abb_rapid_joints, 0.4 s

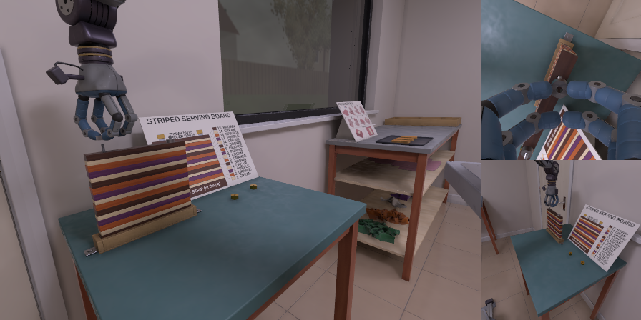R joints -3 49 72 0 59 -4, 873 34 1072, -1 0 -100, 99 12 -1, 14, tips 19 -16 131, 18 14 131, -18 9 128, -18 -8 128. Torso joints 558. Base. Camera 385 331 1132, 48 -85 -23, -87 -49 -4
MoveAbsJ [-2.7,49.4,71.9,0.2,59.0,-4.2], vmax, fine, tool0;
g_MoveTo 14.0;
Set_thumb [18.7,-16.0,130.5];
Set_index [18.4,14.0,130.5];
Set_middle [-18.4,9.2,127.7];
Set_ring [-18.4,-8.3,127.8];
Set_torso [558.4];
Set_base [0.0,0.0,0.0];

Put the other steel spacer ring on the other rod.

MoveAbsJ [-2.7,49.8,72.2,0.2,58.3,-4.2], vmax, fine, tool0;
g_MoveTo 0.2;
Set_thumb [18.7,-12.6,128.3];
Set_index [18.4,7.4,127.7];
Set_middle [-18.4,9.2,127.5];
Set_ring [-18.4,-8.7,127.5];
Set_base [-0.1,-0.1,0.0];
